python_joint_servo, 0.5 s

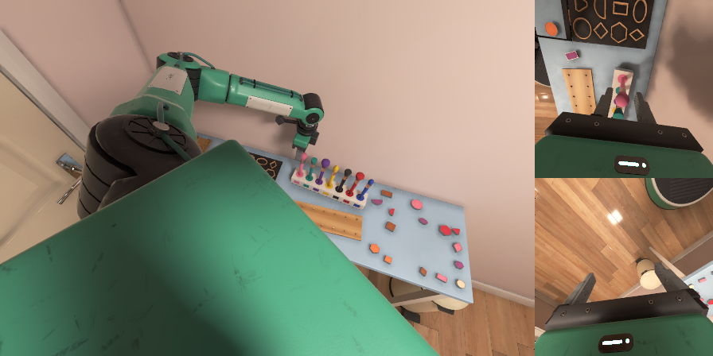R joints -35 103 -5 107 90 -49 21, 409 -560 255, 0 0 -100, 0 100 0, 110. L joints 52 61 -77 94 69 -72 -28, 537 415 180, -1 2 -100, 89 46 0, 40. Torso joints 865. Base. Head 52 57. Camera 99 54 862, 33 43 -84, 79 -62 0
right.servo_j([-0.602, 1.805, -0.083, 1.868, 1.569, -0.850, 0.361])
right.gripper.move(0.110)
left.servo_j([0.905, 1.068, -1.346, 1.643, 1.207, -1.250, -0.489])
left.gripper.move(0.040)
torso.move(0.865)
base.move(0.000, 0.000, 0.000)
head.move(0.908, 0.997)

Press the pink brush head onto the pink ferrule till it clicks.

right.servo_j([-0.611, 1.806, -0.074, 1.865, 1.571, -0.850, 0.360])
left.servo_j([0.963, 1.239, -1.275, 1.792, 1.306, -1.357, -0.537])
left.gripper.move(0.060)
